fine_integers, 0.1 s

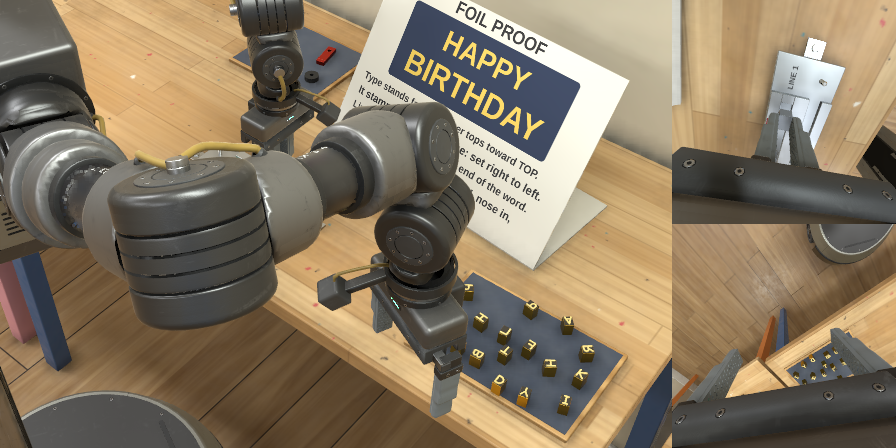R 340 -526 238, 0 0 -100, 0 100 0, 110. L 421 -8 61, 0 0 -100, -91 -40 0, 15. Base. Camera -10 -1035 1055, 32 63 -71, 89 -45 1
33979,-52637,23774,-4,31411,14,11000,42062,-816,6124,26316,-17141,-12,1495,0,0,0

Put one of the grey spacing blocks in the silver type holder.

33994,-52612,23789,-4,31410,5,11000,42034,-819,4822,26330,-17116,-15,0,-1,0,-2
